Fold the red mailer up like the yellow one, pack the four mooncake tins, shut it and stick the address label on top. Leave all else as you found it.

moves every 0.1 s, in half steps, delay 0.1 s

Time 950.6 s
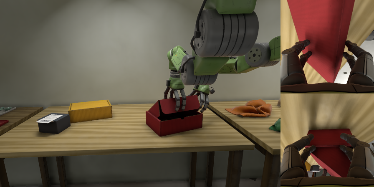C513 R578581489464592487535500406070t519457646i518543647m482544646r482457646e623507426 L542570466498600503535503406094t518555647i518445646m482446647r482555646e544514389

Lt500496500r500496500
Rm500496503 Li500503501
Rm500495503 Lt500493500i500509501m500508501r500491501
L499510496497500499500t500492500i500512501m500511501r500489501
L501524491507500501500r500490501
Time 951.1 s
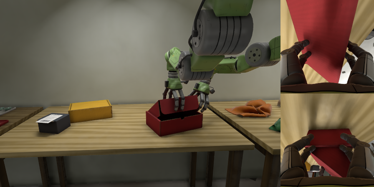C513 R578581489464592486535500406070t519457646i518543647m482544647r482457647e623507426 L541570468500600501535501406090t518552647i518446646m482446646r482553647e544514391

L504536483513500506500m500511501
L506538478503500503500i500508501m500508501
L506534478490500496500
Rm500495501 L504526483479500491500i500508501m500508500r500496500
L502522488475500491500t500498500i500508501m500508501r500497500
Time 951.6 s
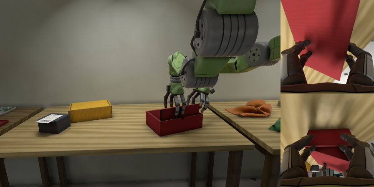C513 R578581489464592486535499406070t519457646i518543647m482544647r482457647e623506427 L543576465498600505535506407090t518550647i518445646m482445646r482551647e545517386

Rm500495501 L501524491476500493500t500498500i500508501m500508501r500497500
L501526491481500495500i500508501m500508501r500497500
Rm500495501 L500522494487500494500t500499500i500506501m500506501r500498500
Lt500503500i500500501m500498500r500503500
Lt500504500
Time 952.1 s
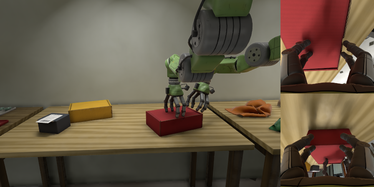C513 R578581489464592486535500406070t519457646i518543647m482544647r482457647e623507426 L543579464502600495536494407085t518550647i518449646m482450646r482550647e544515391

Li500498500
Rr500500501 Lm500497500
R498502501500500500500r500501501 L498502501500500500500
hold
Rm500497500r500501500 Lm500497501
